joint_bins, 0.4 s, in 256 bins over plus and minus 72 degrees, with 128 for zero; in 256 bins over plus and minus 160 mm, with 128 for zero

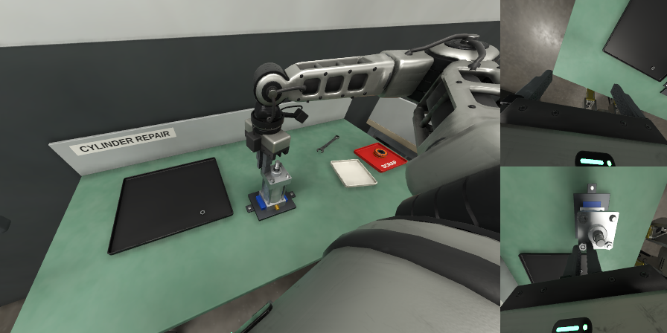R joints 106 65 -106 124 -85 85 -32, 358 -249 159, 0 0 -100, -100 -1 0, 12. L joints -32 133 36 112 123 -75 42, 395 257 253, 0 0 -100, 0 -100 0, 110. Torso joints 451. Base. Head -33 45. Camera 108 -44 476, 59 -39 -71, -54 -84 0

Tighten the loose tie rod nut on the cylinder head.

130 128 126 126 129 127 211 0 128 128 128 128 128 128 128 255 128 128 128 128 128 128
